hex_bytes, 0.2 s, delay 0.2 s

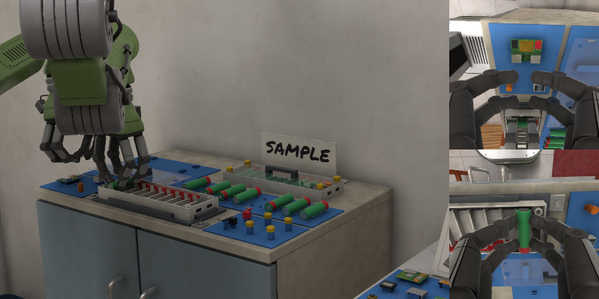R -210 392 1352, 0 100 0, -77 0 64, 11, tips 18 -14 146, 18 14 146, -18 14 146, -18 -14 146. L -313 379 1440, 13 99 -11, 64 0 76, 13, tips 18 15 130, 18 -14 130, -18 -14 130, -18 14 130. Base. Camera 427, -1 24 97, 100 4 0

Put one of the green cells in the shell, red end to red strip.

800800800800800800E4C8007C780F8008338138008448148007C081A800800800800800800E61800800800800800800800800800800800800800800800
